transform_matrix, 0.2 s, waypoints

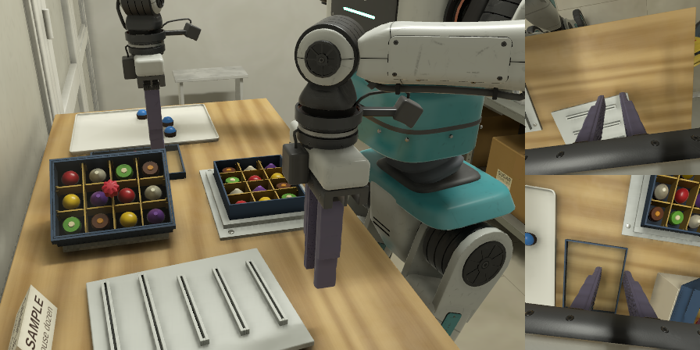R 477 -155 75, -1 3 -100, 15 99 3, 42. L 385 339 87, 0 0 -100, 16 99 0, 28. Base. Camera 647 807 475, -33 -83 -45, -93 37 0
right matrix: -0.989 0.146 -0.005 0.477 0.146 0.989 0.027 -0.155 0.009 0.026 -1.000 0.075; gripper: 0.042
left matrix: -0.988 0.155 0.003 0.385 0.155 0.988 0.002 0.339 -0.002 0.002 -1.000 0.087; gripper: 0.028
base: 0.000 0.000 0.000

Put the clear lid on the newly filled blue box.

right matrix: -0.990 0.141 0.005 0.504 0.141 0.990 0.006 -0.188 -0.004 0.007 -1.000 0.071
